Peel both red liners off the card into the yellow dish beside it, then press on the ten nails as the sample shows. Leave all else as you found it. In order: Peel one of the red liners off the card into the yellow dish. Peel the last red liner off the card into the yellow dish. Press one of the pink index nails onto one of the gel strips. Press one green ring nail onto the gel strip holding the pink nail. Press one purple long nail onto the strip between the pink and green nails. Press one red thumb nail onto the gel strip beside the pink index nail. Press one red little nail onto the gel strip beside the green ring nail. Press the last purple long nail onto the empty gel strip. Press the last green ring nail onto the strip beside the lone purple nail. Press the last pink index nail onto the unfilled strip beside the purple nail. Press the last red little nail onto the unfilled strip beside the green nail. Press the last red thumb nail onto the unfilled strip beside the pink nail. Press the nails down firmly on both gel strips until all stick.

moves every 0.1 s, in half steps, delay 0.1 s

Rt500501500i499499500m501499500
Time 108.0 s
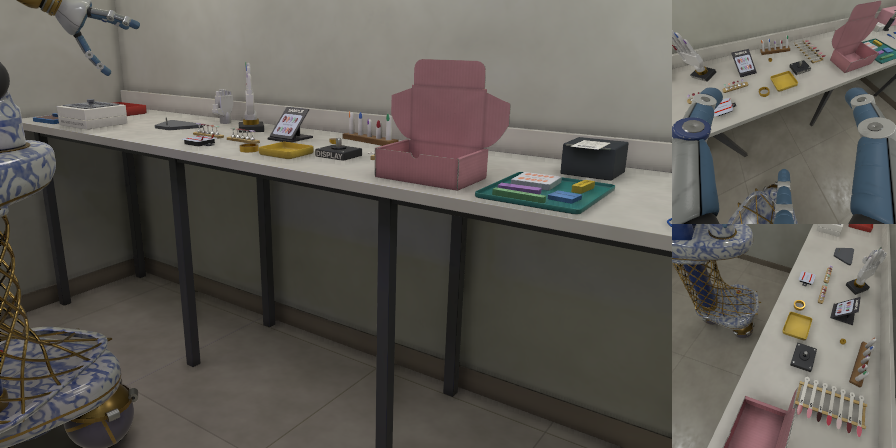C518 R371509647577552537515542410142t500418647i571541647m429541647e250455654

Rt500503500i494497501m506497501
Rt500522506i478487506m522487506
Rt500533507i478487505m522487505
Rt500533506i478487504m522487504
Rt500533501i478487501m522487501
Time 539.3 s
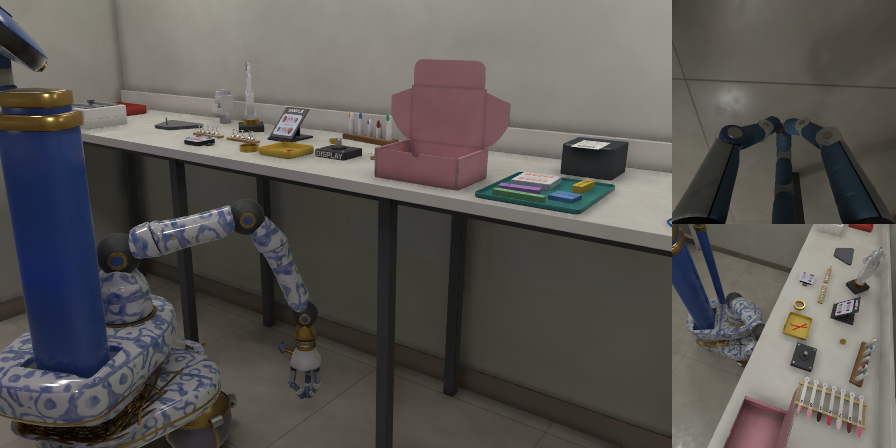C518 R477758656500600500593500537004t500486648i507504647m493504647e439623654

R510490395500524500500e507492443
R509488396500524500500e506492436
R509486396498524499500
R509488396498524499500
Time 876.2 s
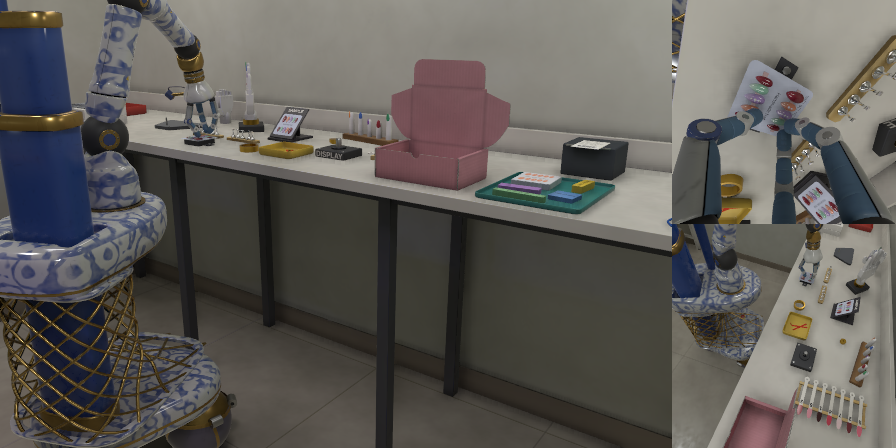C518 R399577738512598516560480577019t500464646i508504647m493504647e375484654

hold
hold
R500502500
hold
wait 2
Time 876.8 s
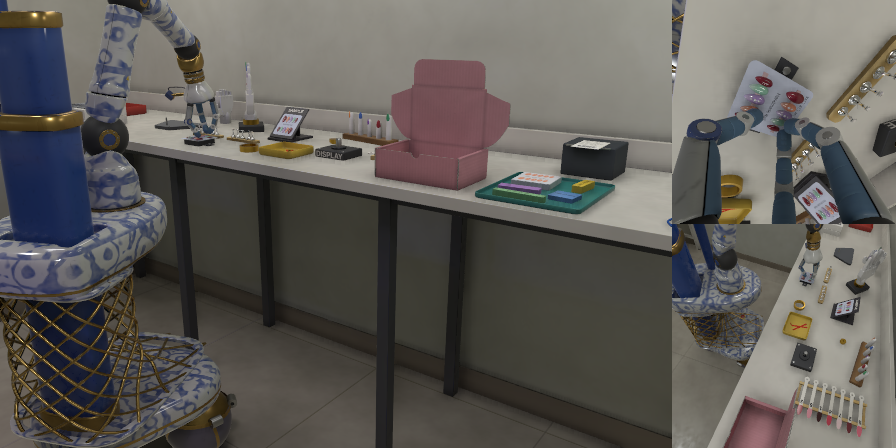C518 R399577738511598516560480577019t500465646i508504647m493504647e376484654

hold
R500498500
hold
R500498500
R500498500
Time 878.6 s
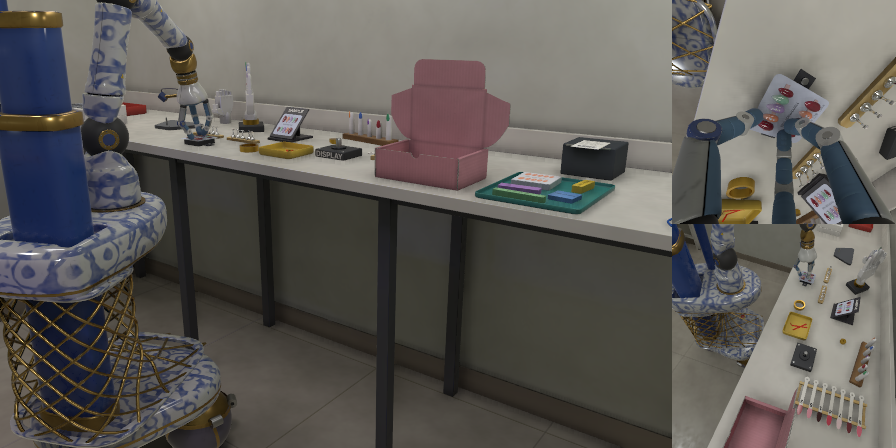C518 R395578733512598516560480577019t500465646i508504647m493504647e370483650

R501500503
R501500503
hold
R502500501
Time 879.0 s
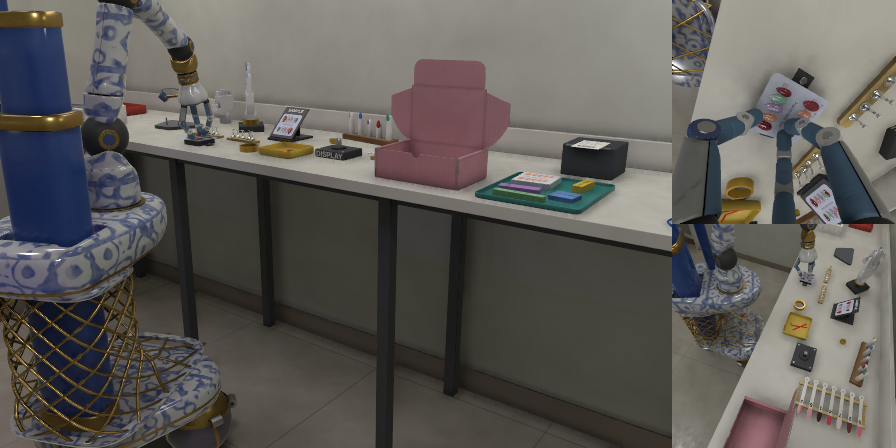C518 R395578733512598516560480577019t500465646i508504647m493504647e371483651

hold
R503500504
hold
hold
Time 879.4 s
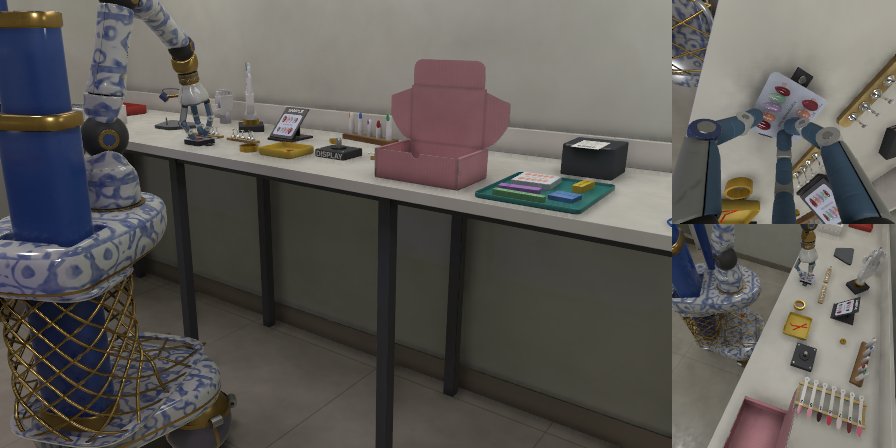C518 R396578734511598516560480577019t500465646i508504647m493504647e371483651

R502500501
hold
hold
hold
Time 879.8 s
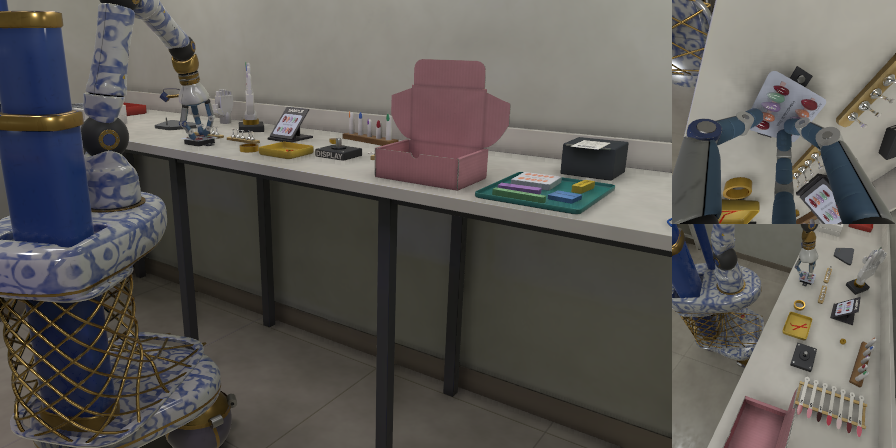C518 R396578734511598516560480577019t500465646i508504647m493504647e371483651

hold
hold
R501500503t500501500
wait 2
R502498501t500501500
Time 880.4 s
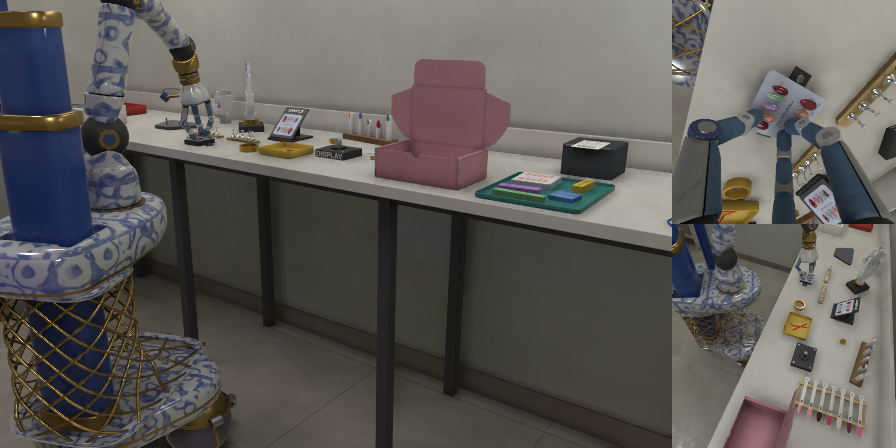C518 R396578734511598516560480577019t500465646i508504647m493504647e372483652

Rt500499500
R502500501
hold
hold
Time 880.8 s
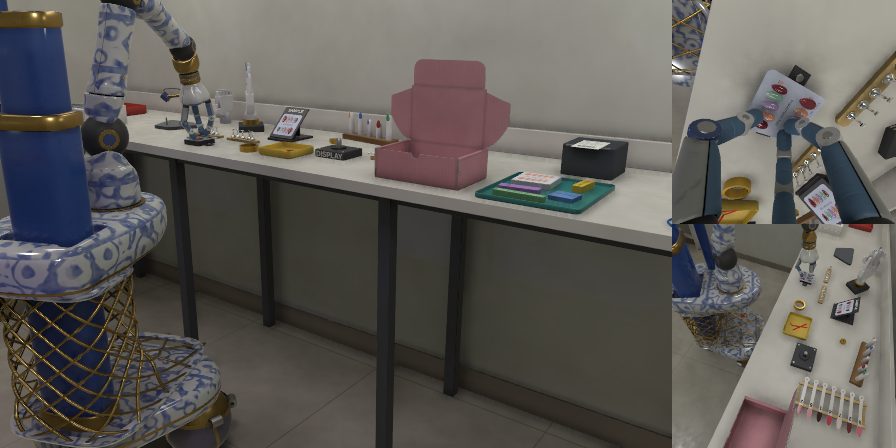C518 R396578734512598516560480577019t500465646i508504647m493504647e372483652

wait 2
R501500503
hold
R501500503
R502498501
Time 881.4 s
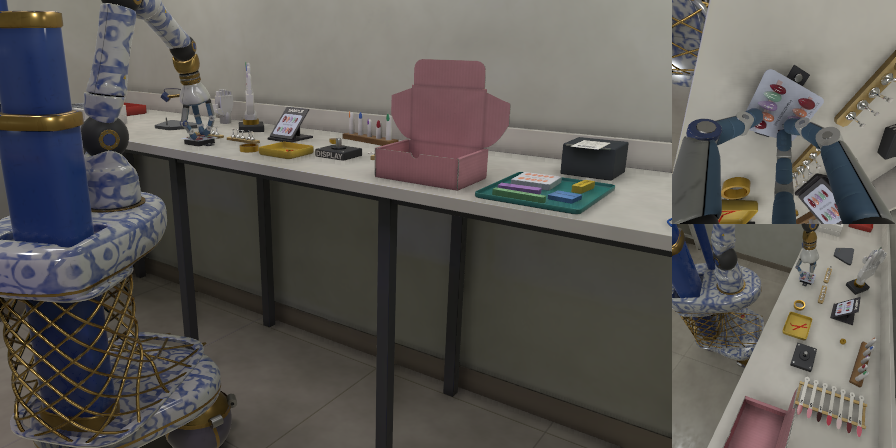C518 R396578735512598516560480577019t500464646i508504647m493504647e372483652

hold
R502500501
hold
hold
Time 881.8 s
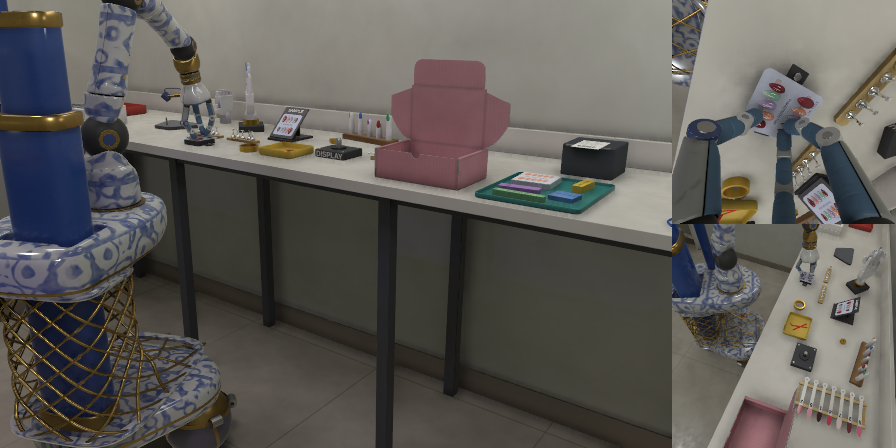C518 R397578735512598516560480577019t500464646i508504647m493504647e373483652

hold
hold
hold
Rt500501500
hold
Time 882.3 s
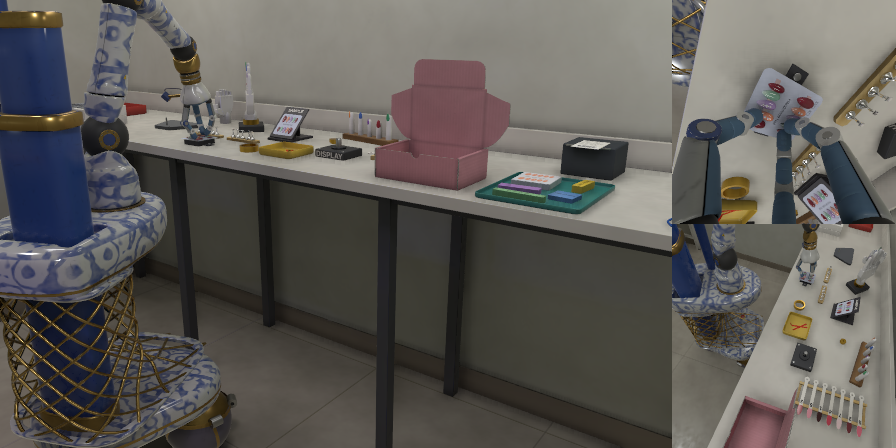C518 R397578735512598516560480577019t500464646i508504647m493504647e373483652

Rt500502500
hold
hold
hold
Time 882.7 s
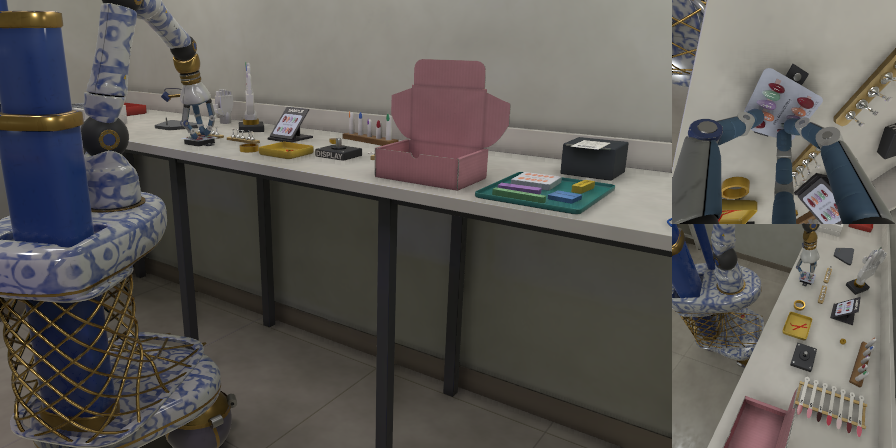C518 R397578735512598516560480577018t500466646i508504647m493504647e373483652

Rt500499500
R501498503
Rt500498500
R502500501
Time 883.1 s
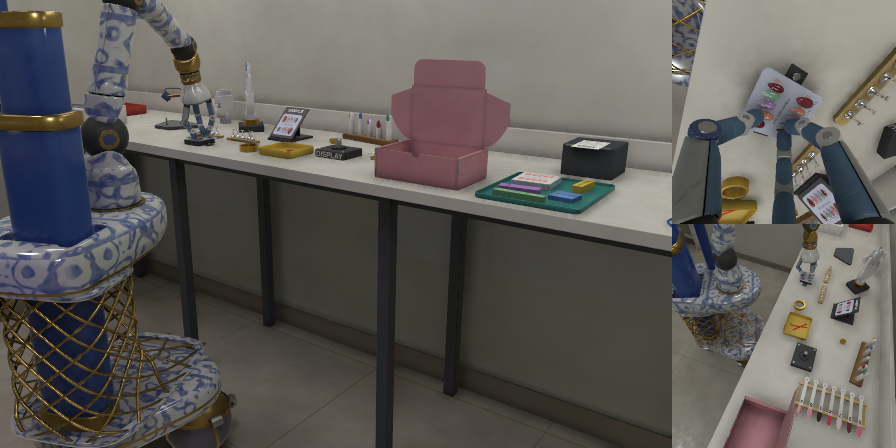C518 R397578735512598516560480577019t500465646i508504647m493504647e373483652

R502500501e508502497
hold
R500498500
Rt500501500
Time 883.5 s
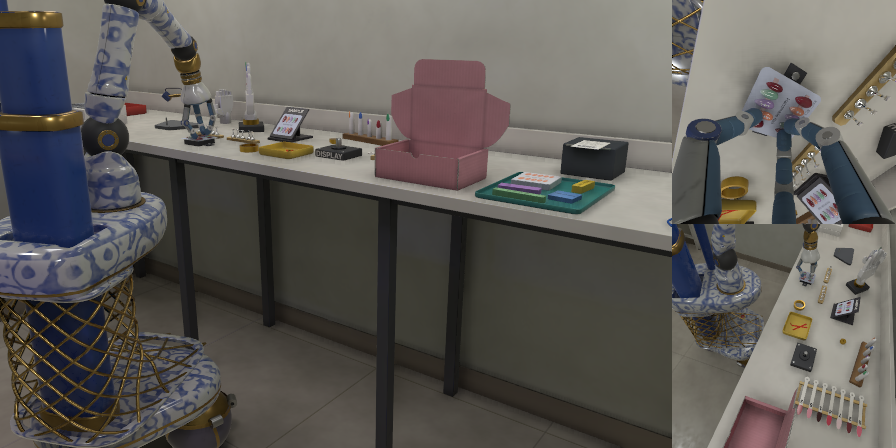C518 R397578736511598516560480577020t500464646i508504647m493504647e374484652

R501498498
R501496498
R499496497
R496496498
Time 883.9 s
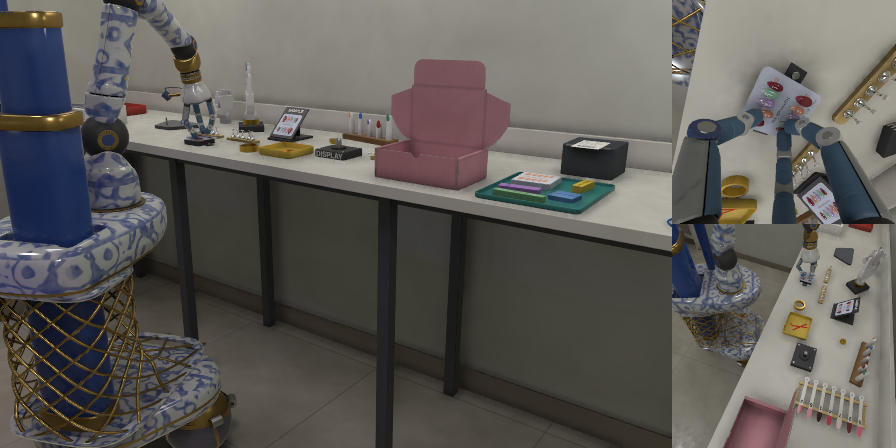C518 R397577735512598516560480577019t500465646i508504647m493504647e373483652

R497496496
R496498495
R497498496
hold
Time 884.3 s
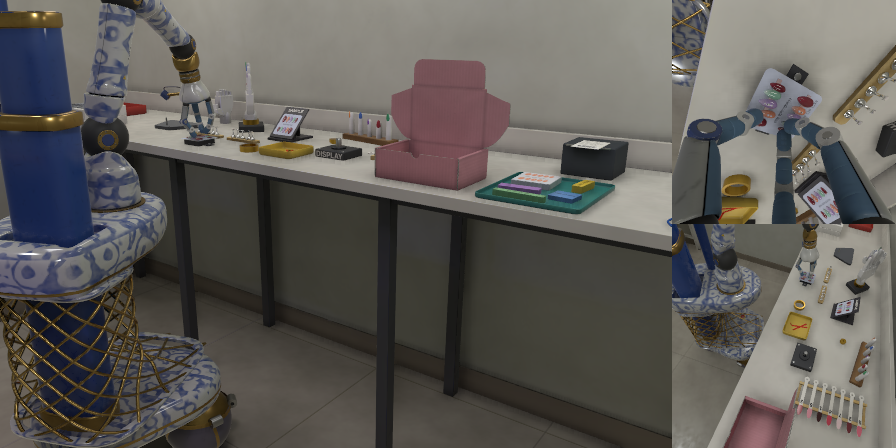C518 R396577735512598516560480577019t500465646i508504647m493504647e372483651

hold
hold
R507498508
R513496518
R520498526
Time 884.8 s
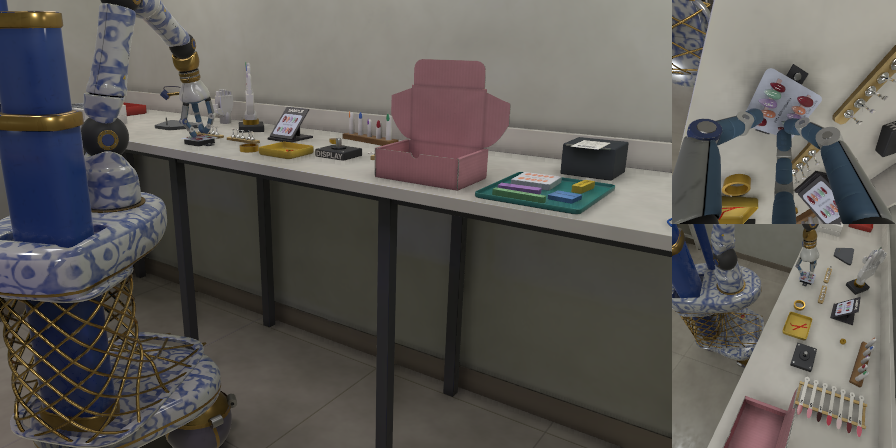C518 R397576736512598516560480577019t500465646i508504647m493504647e374484652

R521502529
R516506522
R508508511
R503506504
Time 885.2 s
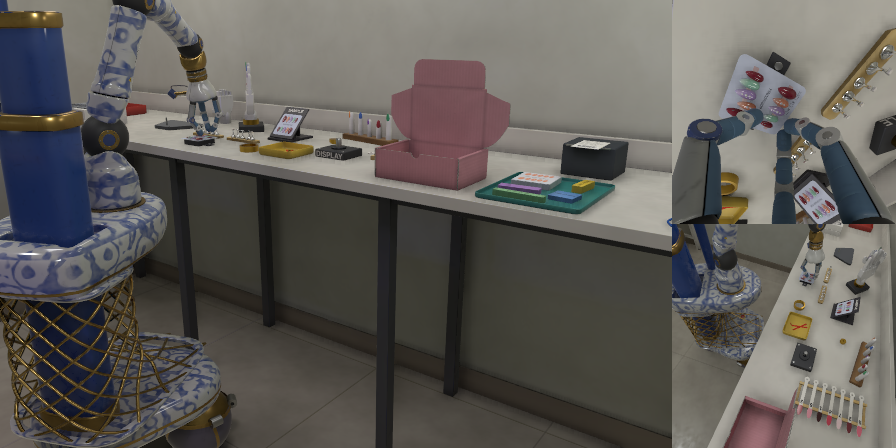C518 R401577741511598516560480577019t500465646i508504647m493504647e379486656

hold
hold
hold
R498500499
R498502499
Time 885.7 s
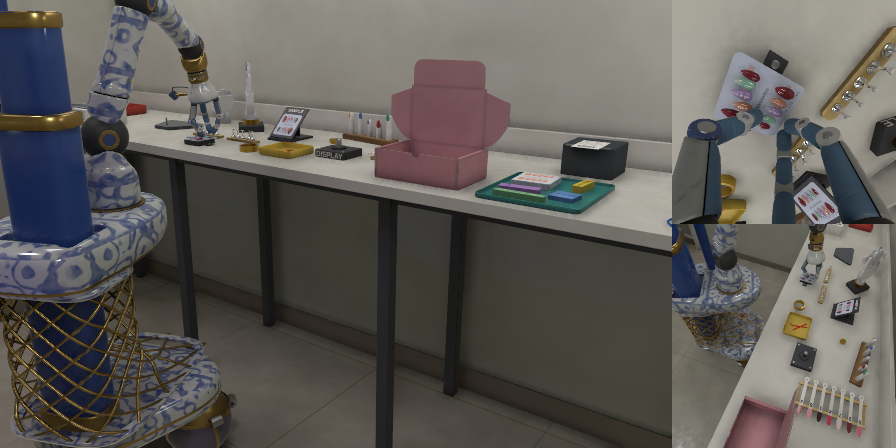C518 R401578741511598516560480577019t500465646i508504647m493504647e379486656

R498502499
hold
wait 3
R499500497
hold
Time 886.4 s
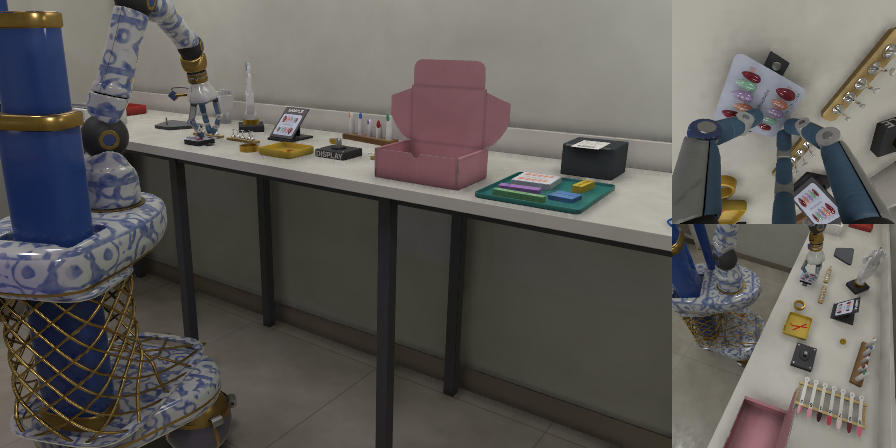C518 R400578741511598516560480577019t500465646i508504647m493504647e379486656

hold
hold
R500500500
hold
hold
R498500499t500499500
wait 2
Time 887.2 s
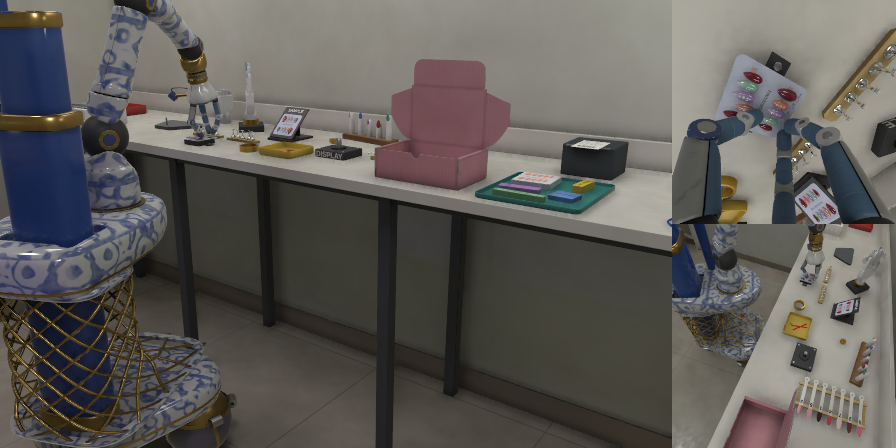C518 R400578740511598516560480577019t500465646i508504647m493504647e379486656

hold
Rt500500501
hold
Rt500501500
R500502500
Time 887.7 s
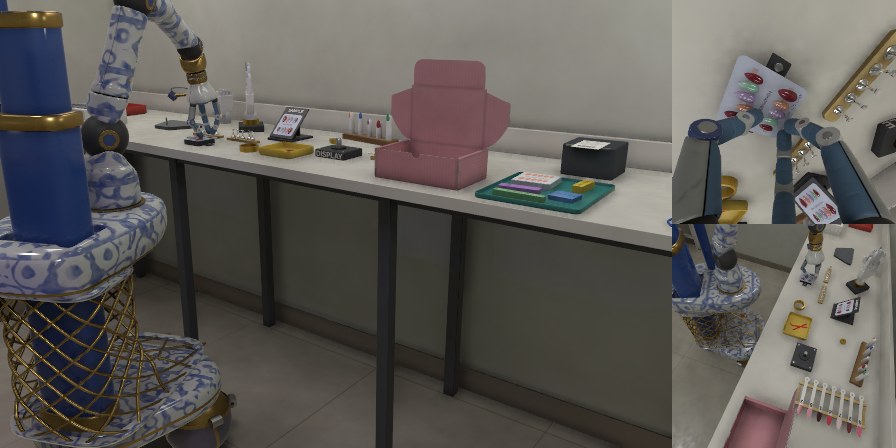C518 R400578740511598516560480577018t500466646i508504647m493504647e379486656

Rt500501499
Rt500500499
Rt500499499
hold
Rt500499501
Rt500499501
R502500501
Rt500499501
hold
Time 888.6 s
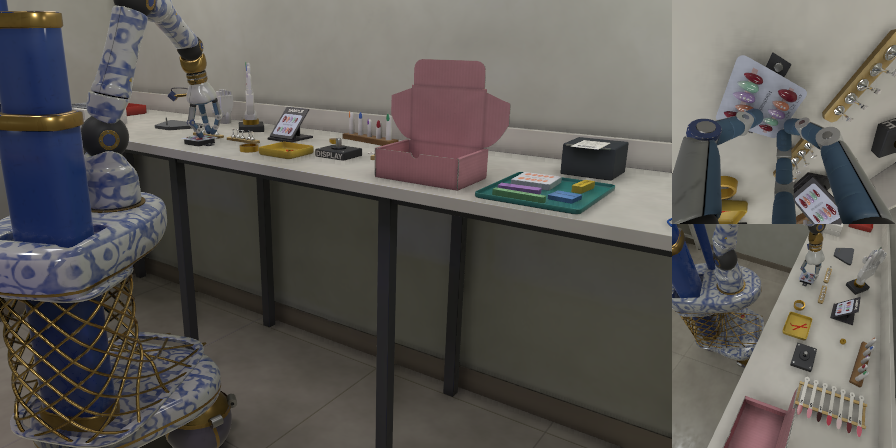C518 R400578740511598516560480577019t500465646i508504647m493504647e379486656

Rt500500502
R500502500t500501501
hold
Rt500500499
hold
Rt500499498
Rt500498498
hold
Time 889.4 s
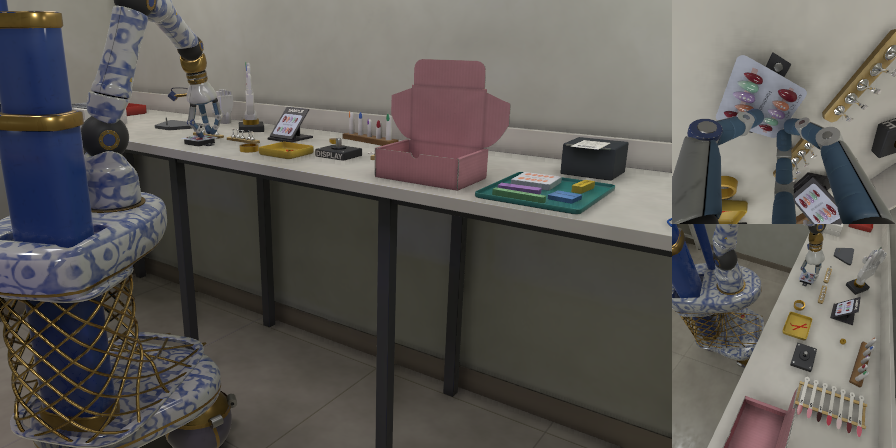C518 R400578740511598516560480577019t500465646i508504647m493504647e379486656

Rt500499500
Rt500500502
R500496500
R500496500t500501502
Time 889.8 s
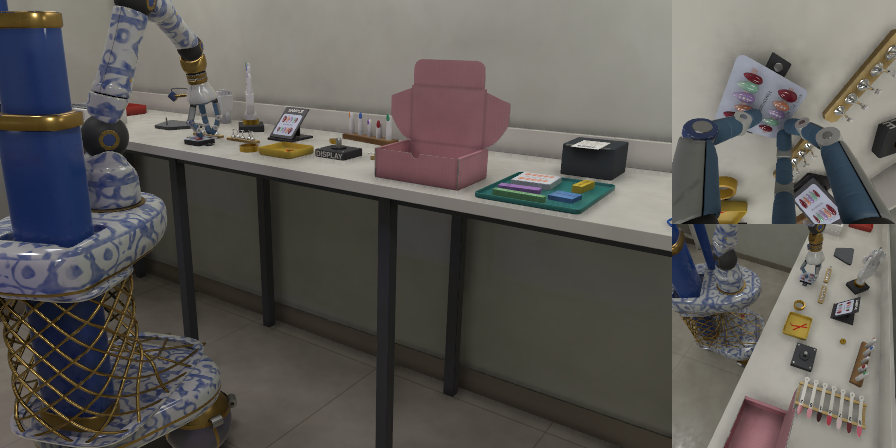C518 R400578740511598516560480577019t500464646i508504647m493504647e379486656

Rt500502501
R499498497t500501500
hold
Rt500499500
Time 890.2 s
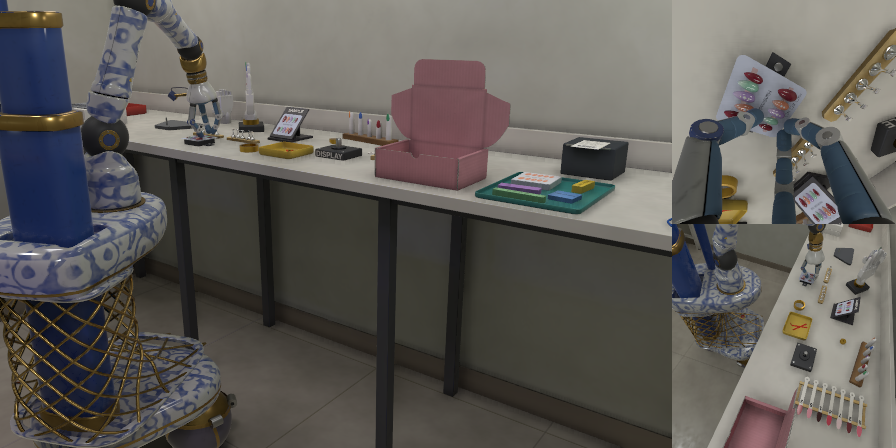C518 R400578740512598516560480577019t500465647i508504647m493504647e378485656

Rt500499500
R500502500
hold
hold
hold
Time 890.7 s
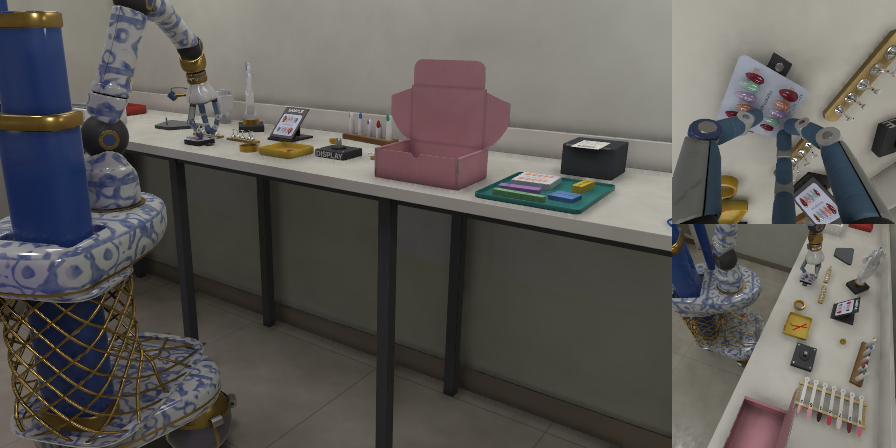C518 R400578740511598516560480577019t500464647i508504647m493504647e378485656

Rt500500499
hold
hold
hold
Rt500500501
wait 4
Rt500500499
R500502500
hold
hold
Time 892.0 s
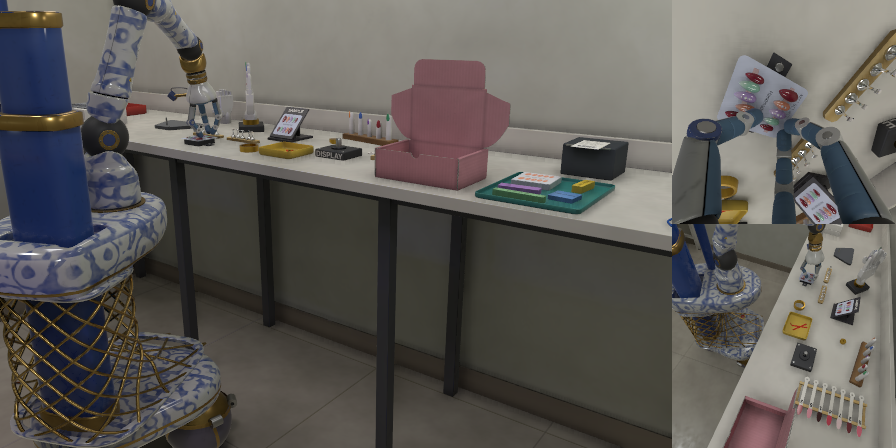C518 R400578740511598516560480577019t500465646i508504647m493504647e378485656

Rt500500501
hold
Rt500500502
hold
Rt500500501
Rt500499500
Rt500499499
Rt500498498
R500500500t500498498
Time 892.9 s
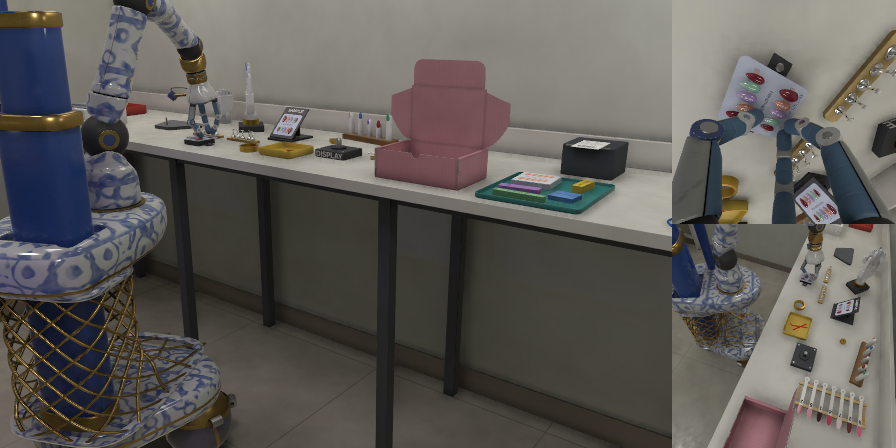C518 R400578740511598516560480577019t500465647i508504647m493504647e378485656

Rt500498498
R498498499t500499500
Rt500500501
Rt500501502
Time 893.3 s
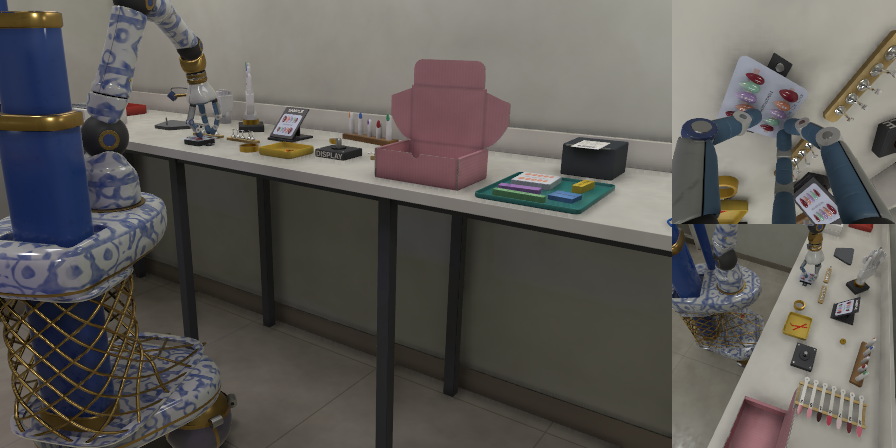C518 R400578740511598516560480577020t500463645i508504647m493504647e378485656

R499500497
Rt500502502
R499500497t500502501
Rt500502501
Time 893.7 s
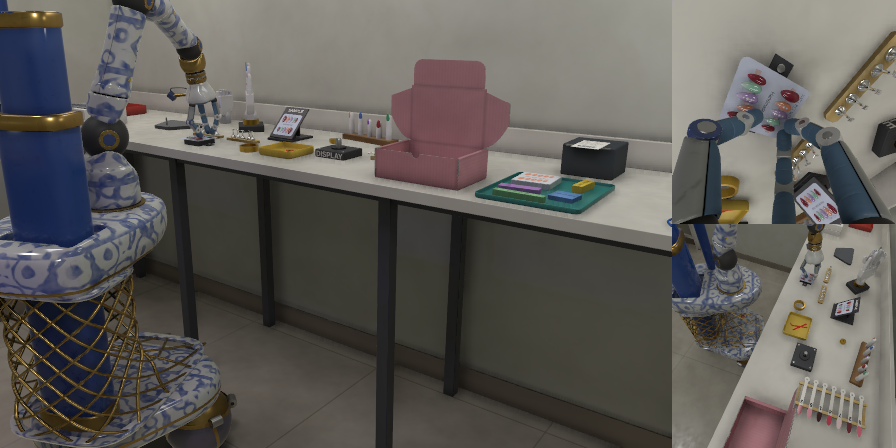C518 R400578739512598516560480577018t500465647i508504647m493504647e378485655

Rt500500499
R499500497t500499499
Rt500497498
Rt500498500
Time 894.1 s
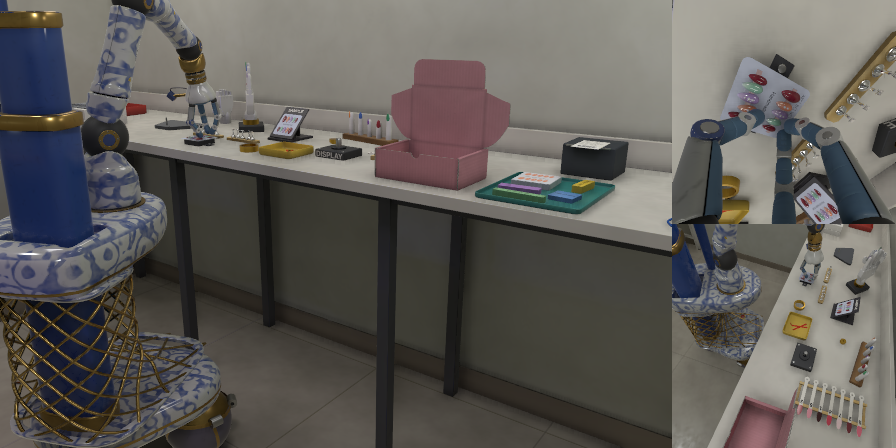C518 R399578739512598516560480577018t500466646i508504647m493504647e377485655

hold
hold
hold
R498500499
Rt500500501
